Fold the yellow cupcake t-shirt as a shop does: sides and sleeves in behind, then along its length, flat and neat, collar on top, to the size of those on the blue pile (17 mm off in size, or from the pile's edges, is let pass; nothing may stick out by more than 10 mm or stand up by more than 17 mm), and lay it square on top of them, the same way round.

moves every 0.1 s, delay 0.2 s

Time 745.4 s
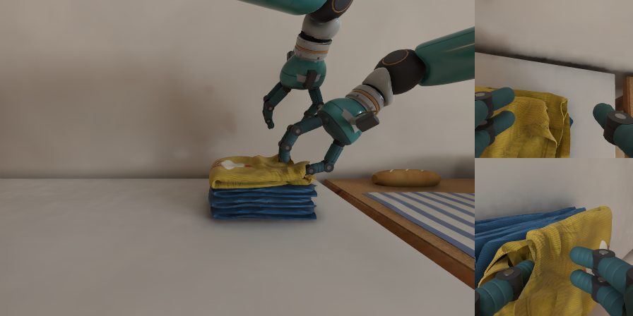C510 R527519340428569505431428491029t500476645i512522647m488522647e616469279 L530498367493579561599500512070t500544646i512458647m488457647e468453297 E500510

Rt500501500i500498500m500498500
R501501500t500505499i500496499m500495499
R502502500t500504500i500496500m500496500
R502502500t500500501i500499500m500499500
R502502500t500503499i500497499m500497499
R502503500t500503500i500497500m500496500
R502503500t500505500i500496500
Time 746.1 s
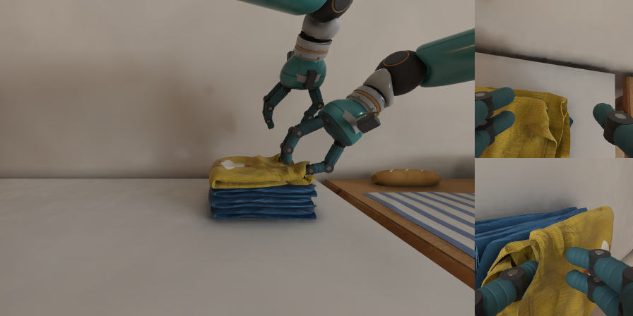C510 R527519340428569505431428491022t500479645i512519646m488518646e616469279 L530498367493579561599500512070t500544646i512458647m488457647e468453297 E500510

R503503500i500497501m500497501
R503503500t500504500i500496500m500496500
R502502500t500504500i500496500m500495500
R502502500t500504500i500495500m500495500
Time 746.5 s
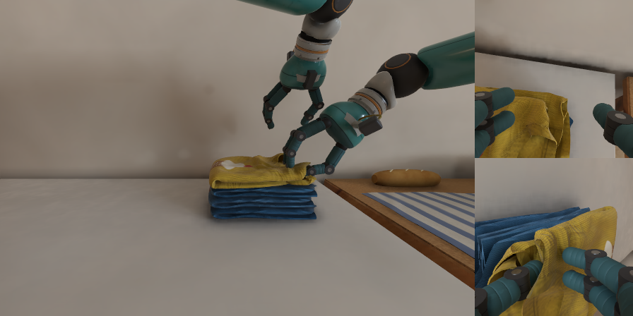C510 R528520340428569505431428491015t500484645i512515646m488515647e617470279 L530498367493579561599500512070t500544646i512458647m488457647e468453297 E500510

R502502500t500504500i500495500m500495500
R502502500t500504500i500495500m500495500
R501502500t500504500i500495500m500495500
Rt500504500i500495500m500495500
